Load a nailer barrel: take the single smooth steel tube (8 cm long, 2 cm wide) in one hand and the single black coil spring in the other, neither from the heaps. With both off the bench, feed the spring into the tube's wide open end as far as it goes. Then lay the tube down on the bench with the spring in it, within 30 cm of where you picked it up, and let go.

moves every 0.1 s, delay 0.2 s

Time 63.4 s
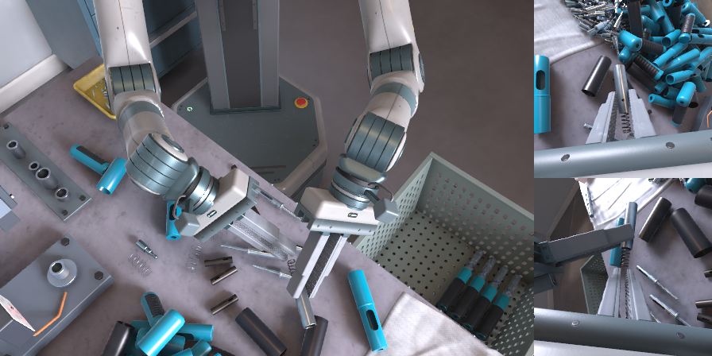C558 R507689330572565476431571484009e430684417 L511688312462572442420443481021e562679422

R502498491
R503499487
R504499484
R503499483
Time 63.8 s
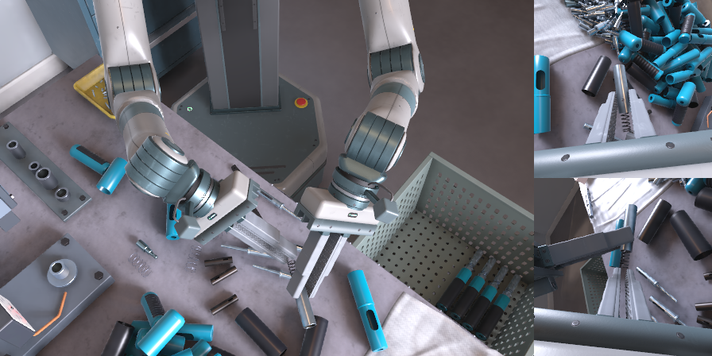C558 R508689328572565476431571484009e431683416 L511688312462572442420443481021e562679422

R503499485
R502498488
R502498492
hold
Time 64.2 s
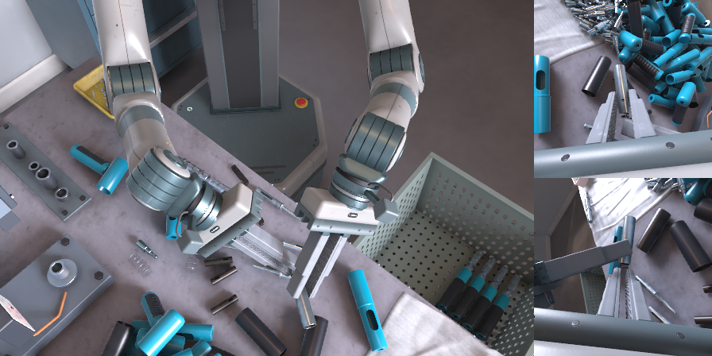C558 R509689323572565476431571483009e432679413 L511688312462572442420443481021e562679422

hold
hold
R499499500500500500497
Re504499500
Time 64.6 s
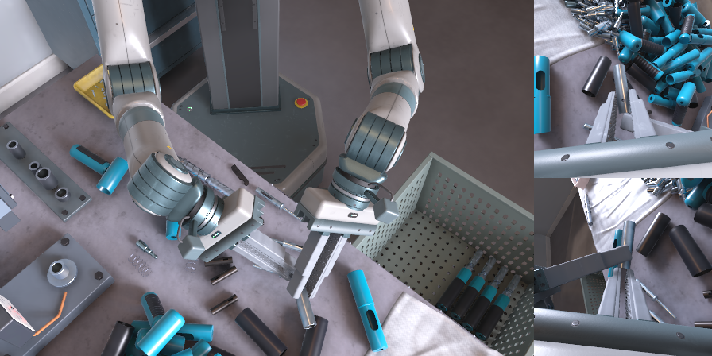C558 R510689321572565476431571483008e432677411 L511688312462572442420443481021e562679422

R499499500500500500508
hold
hold
hold
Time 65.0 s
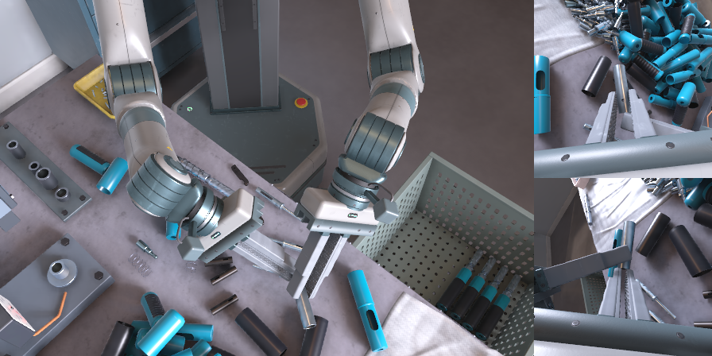C558 R509689321572565476431571483007e433677411 L511688312462572442420443481021e562679422

R498499506
R495498511499500500522
R483495516 L501499502500501499500
R471490517499500500510 L503501501501502497500
R459486514 L507504500501505493500
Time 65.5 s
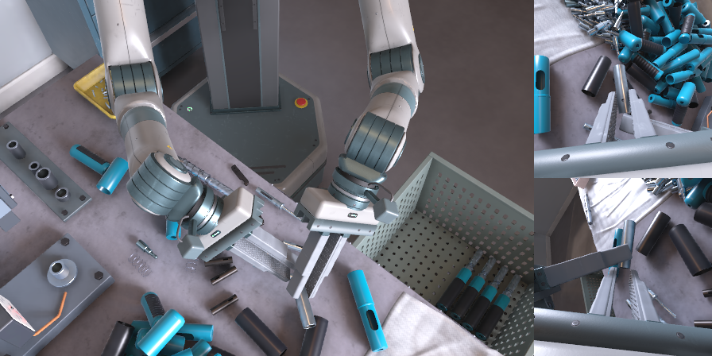C558 R509689322572565476431571483030e433678412 L511689312462572443420443481021e562679422

R454484510500500500510 L511507500502507489500
R460486506e478501499 L516511499502511485500
R470489504 L519513499503513482500
R483493502 L521515498502515480500
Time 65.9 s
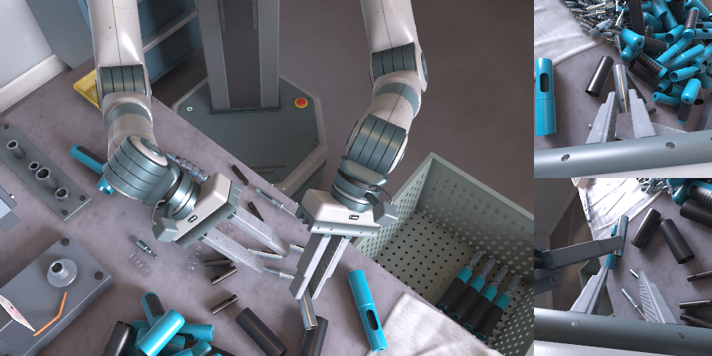C558 R499685326572565475431570483050e425682414 L512690312464575445416448484021e563677421

R492496502 L523515498502515479500
L524515497501516478500e505482489
L524514497500516478500
L523514497499516478500
